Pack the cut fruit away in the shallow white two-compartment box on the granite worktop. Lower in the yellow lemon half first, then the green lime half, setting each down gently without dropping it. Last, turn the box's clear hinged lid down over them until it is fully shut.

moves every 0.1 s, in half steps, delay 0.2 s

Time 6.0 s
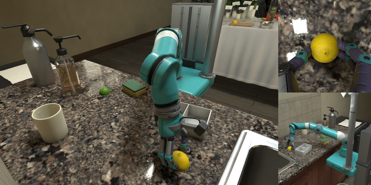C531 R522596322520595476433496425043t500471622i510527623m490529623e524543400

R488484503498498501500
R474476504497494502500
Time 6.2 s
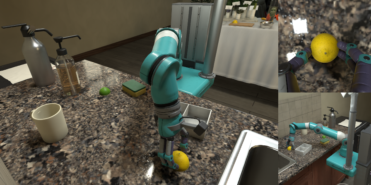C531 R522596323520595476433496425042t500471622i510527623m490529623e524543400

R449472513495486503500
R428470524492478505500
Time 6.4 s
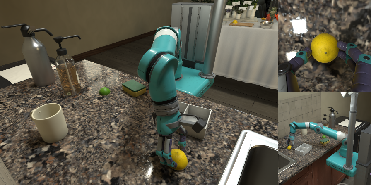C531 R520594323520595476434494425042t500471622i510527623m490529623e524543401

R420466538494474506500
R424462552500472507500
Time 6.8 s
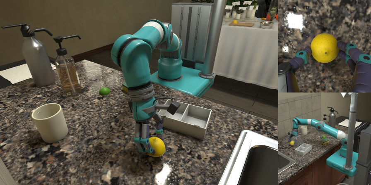C531 R505587329521595475448489415042t500472622i510527623m490529623e517539404

R464462586512472504500
R482466592509470504500
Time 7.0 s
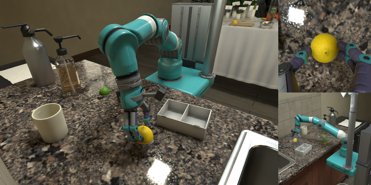C531 R498582336521596479457490410042t500472622i510527623m490529623e513536407

R502470598507470503500
R520474596505472504500
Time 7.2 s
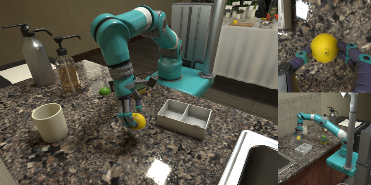C531 R495579346521597485467492406042t500472622i510527623m490529623e512530411

R545482587505472504500
R566490575505470504500
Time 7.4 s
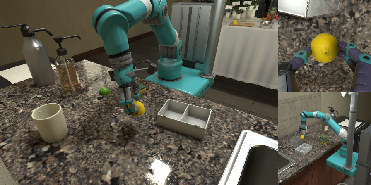C531 R495576356522597488478493403042t500472622i510527623m490529623e513521419

R582502548505470504500
R592514523505474504500
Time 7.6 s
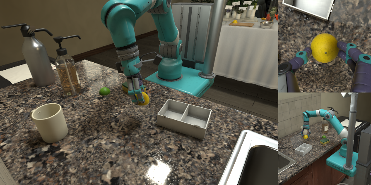C531 R501574365521597491488494401042t500472622i510527623m490529623e517512426

R591522495504484502500
R581524478
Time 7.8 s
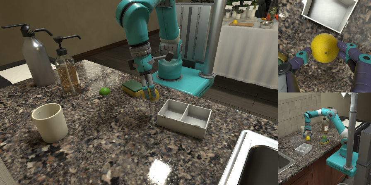C531 R510574369520598495499495400042t500472622i510527623m490529623e522507431

R558520476
R537512479
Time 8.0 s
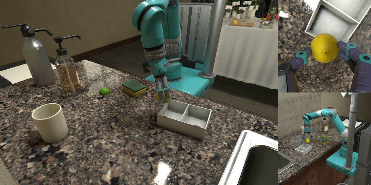C531 R519577368519598497504496400042t500472622i510527623m490529623e527506432

R517506489
hold
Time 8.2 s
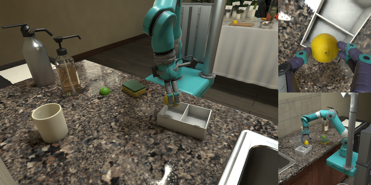C531 R525579366519598497504496400042t500472622i510527623m490529623e529507430

hold
hold
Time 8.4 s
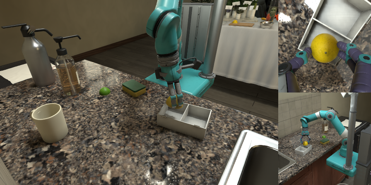C531 R526580365519598497504496400042t500472622i510527623m490529623e530508428

R500516500499500498500
R501536502500500496500
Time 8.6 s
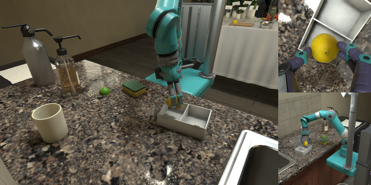C531 R526580365520598497504496400042t500472622i510527623m490529623e530508429

R502546503500500496500
R502548503500500496500
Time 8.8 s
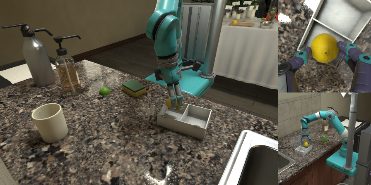C531 R526582365520598497504496400042t500472622i510527623m490529623e530508428

R502542503500500496500
R501532502500500496500
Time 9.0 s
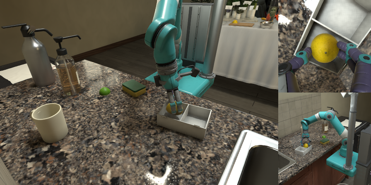C531 R526587365522597497504496400042t500472622i510527623m490529623e529509427

R500524500
R500516500
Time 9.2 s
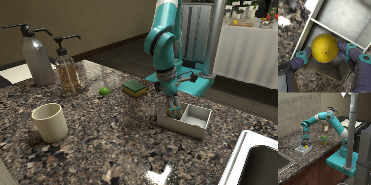C531 R527592365524597497504496400042t500472622i510527623m490529623e528510426

R500508500
hold
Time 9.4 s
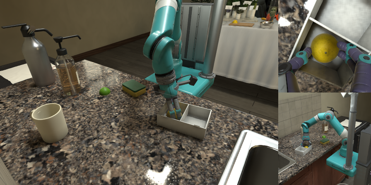C531 R527594365525597497504496400042t500472622i510527623m490529623e528510425

hold
Rt500507499i500496500m500494499
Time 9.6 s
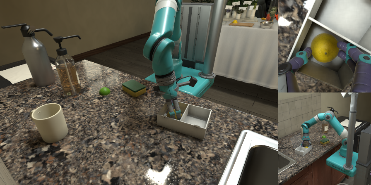C531 R527595365525597497504496400042t500472622i510527623m490529623e528511424

Rt500502500i500499500m500498500
Rt500499500i500501500m500501500
